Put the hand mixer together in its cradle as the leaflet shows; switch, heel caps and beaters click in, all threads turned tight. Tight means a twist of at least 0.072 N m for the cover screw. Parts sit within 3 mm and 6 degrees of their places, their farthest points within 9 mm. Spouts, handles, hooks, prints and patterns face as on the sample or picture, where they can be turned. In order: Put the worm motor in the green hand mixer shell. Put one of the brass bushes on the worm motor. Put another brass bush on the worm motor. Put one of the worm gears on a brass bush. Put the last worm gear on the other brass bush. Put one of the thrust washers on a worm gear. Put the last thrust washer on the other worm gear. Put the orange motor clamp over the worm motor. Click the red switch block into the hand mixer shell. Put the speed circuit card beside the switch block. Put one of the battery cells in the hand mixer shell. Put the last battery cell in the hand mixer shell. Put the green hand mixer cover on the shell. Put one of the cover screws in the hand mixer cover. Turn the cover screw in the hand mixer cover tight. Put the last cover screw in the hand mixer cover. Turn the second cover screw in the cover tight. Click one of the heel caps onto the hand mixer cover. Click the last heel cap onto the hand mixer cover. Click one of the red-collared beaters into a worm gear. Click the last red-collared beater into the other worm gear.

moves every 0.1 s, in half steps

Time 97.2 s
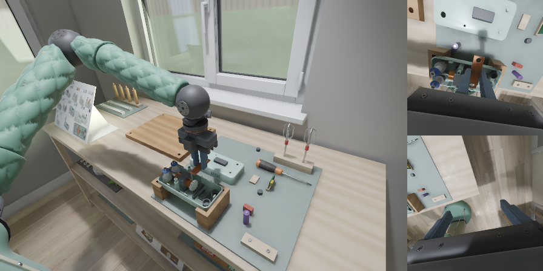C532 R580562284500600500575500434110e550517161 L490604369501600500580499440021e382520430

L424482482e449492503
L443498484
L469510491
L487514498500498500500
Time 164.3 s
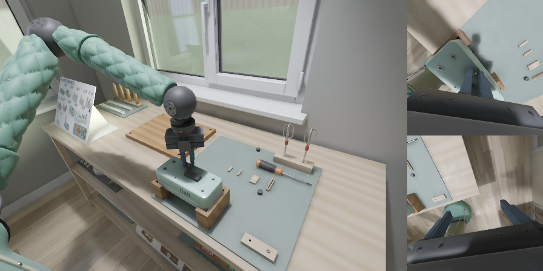C532 R580562284500600500575500434110e550517161 L482607373499600500599501513014e375511426

L498498499501392498500
L498496499500406500500e512462472
L498498499500430500500
L497498501500462500500
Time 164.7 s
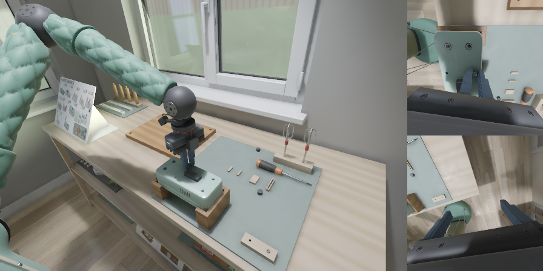C532 R580562284500600500575500434110e550517161 L483607373500600500574500568014e376503420

L496498500
hold
L498496499501500498500
hold
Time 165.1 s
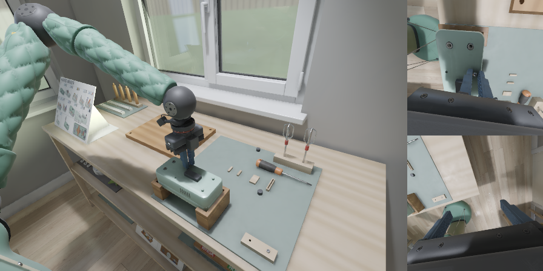C532 R580562284500600500575500434110e550517161 L482607373500600500572500569014e376502419

hold
L497498501500526500486
L497498501500554500500e507528522
L497500501500582500500
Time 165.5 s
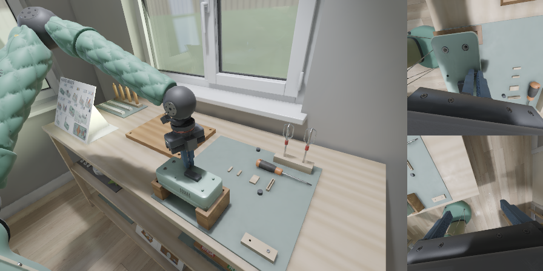C532 R580562284500600500575500434110e550517161 L483607373500600500583500555008e375504421

L497500501500602500500e505550534
L497500501498608499500
L498500499500610500500e507552530
L498500499500614500500
